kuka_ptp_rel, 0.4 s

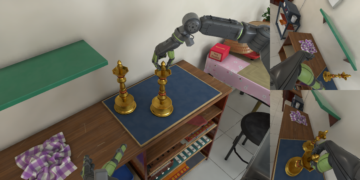R joints 109 45 -92 85 102 -66 1, 564 -181 286, 0 -1 -100, 76 64 0, 17, tips 16 32 124, 24 64 125, 6 64 125, -10 41 58, -21 40 53. L joints -11 67 46 140 -106 70 -55, 407 302 332, 61 -76 -24, -64 -65 41, 96, tips 15 12 123, 21 -106 124, 4 -106 125, -13 -107 122, -28 -104 102. Torso joints 376. Base. Camera 110 454 841, 54 -52 -66, -74 -68 -6

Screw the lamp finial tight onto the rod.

R: PTP_REL {A1 7.57, A2 -6.33, A3 -9.23, A4 7.25, A5 -19.54, A6 -11.00, A7 55.47}
R: GRIP(2.1)
R: SET_ring({ring_x 0.1, ring_y 0.7, ring_z -1.4})
R: SET_little({little_x -0.3, little_y 0.8, little_z -1.0})
L: PTP_REL {A1 -0.09, A2 -0.07, A3 -0.17, A4 -0.01, A5 -0.19, A6 -0.14, A7 -0.04}
SET_torso({t1 0.9})
